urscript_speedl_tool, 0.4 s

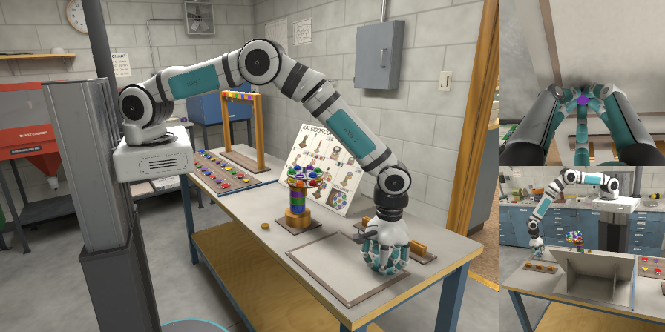R 319 519 653, 0 100 0, 47 0 88, 18, tips 0 -16 147, 17 -6 147, 10 15 147, -10 14 147, -15 -5 147. Base. Camera 535, -2 32 95, 100 6 0

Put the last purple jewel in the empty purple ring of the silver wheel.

speedl(in_tool([0.025, 0.011, -0.092, 0.00, 0.00, 0.01]), a=5)
rq_move(251)
set_thumb([0.000, 0.007, -0.004])
set_index([-0.014, 0.004, -0.008])
set_middle([-0.007, -0.013, -0.006])
set_ring([0.009, -0.012, -0.008])
set_little([0.013, 0.004, -0.007])
set_base([0.000, 0.000, 0.000])
